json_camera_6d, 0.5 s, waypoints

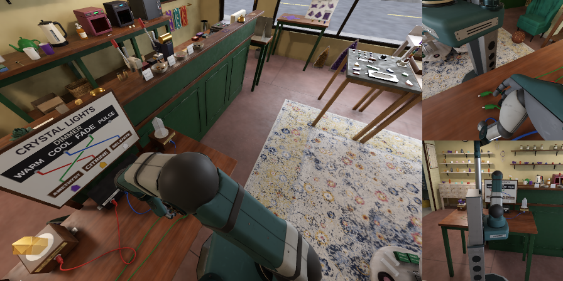R -158 267 650, 45 15 88, 14 96 -24, 42, tips 15 8 118, 15 86 119, 6 44 74. Base. Camera 1577, 0 -62 -78
{"arm": {"position": [-0.158, 0.267, 0.650], "rotation": [0.881, -0.232, -0.412, 0.142, 0.961, -0.237], "gripper": 0.042, "thumb": [0.015, 0.008, 0.118], "index": [0.015, 0.086, 0.119], "middle": [0.006, 0.044, 0.074]}, "base": [0.000, 0.000, 0.000]}

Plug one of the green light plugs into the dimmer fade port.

{"arm": {"position": [-0.157, 0.320, 0.638], "rotation": [0.730, -0.683, 0.028, 0.638, 0.666, -0.386], "gripper": 0.042, "thumb": [0.015, 0.008, 0.118], "index": [0.015, 0.086, 0.119], "middle": [0.006, 0.044, 0.074]}, "base": [0.000, 0.000, 0.000]}
